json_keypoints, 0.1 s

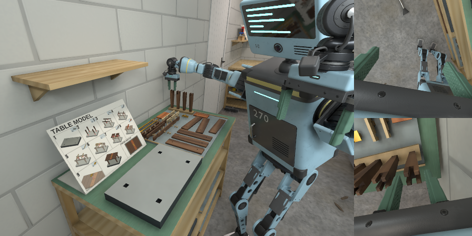R 262 -821 192, 0 0 -100, 64 -77 0, 39. L 400 318 440, 0 0 -100, 0 -100 0, 110. Base. Camera 795 536 621, -36 -83 -43, -92 39 1
{"right": {"points": [262.0, -820.1, 311.9, 243.6, -798.0, 191.7, 280.9, -843.2, 192.0]}, "left": {"points": [400.5, 318.7, 559.7, 400.4, 253.4, 439.9, 399.9, 383.4, 439.6]}, "base": [0.0, 0.0, 0.000]}

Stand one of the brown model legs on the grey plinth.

{"right": {"points": [260.9, -820.2, 292.9, 242.6, -798.1, 172.7, 279.8, -843.3, 173.0]}, "left": {"points": [400.5, 318.4, 559.7, 400.5, 253.1, 439.9, 400.1, 383.1, 439.5]}}
